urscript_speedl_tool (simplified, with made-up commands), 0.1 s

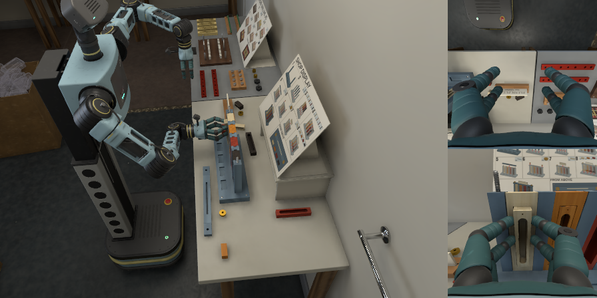R -37 1029 1088, 100 -4 8, 8 0 -100, 24, tips 18 -20 131, 19 21 131, -19 21 131, -19 -19 130. L -209 940 1399, -1 100 0, -8 0 100, 69, tips 18 43 131, 19 -43 131, -19 -43 131, -19 43 131. Base. Camera 1180, -3 73 68, 100 4 0

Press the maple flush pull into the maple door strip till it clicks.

right: speedl(in_tool([0.000, 0.000, 0.000, 0.00, 0.00, 0.00]), a=5)
right: rq_move(181)
right: set_thumb([0.000, -0.021, 0.000])
right: set_index([0.000, 0.020, 0.002])
right: set_middle([0.000, 0.019, 0.001])
right: set_ring([0.000, -0.037, 0.008])
left: speedl(in_tool([0.000, 0.000, 0.000, 0.00, 0.00, 0.00]), a=5)
left: rq_move(97)
left: set_thumb([0.000, 0.000, 0.000])
left: set_index([0.000, 0.000, 0.000])
left: set_middle([0.000, 0.000, 0.000])
left: set_ring([0.000, 0.000, 0.000])
set_base([0.000, 0.000, 0.00])
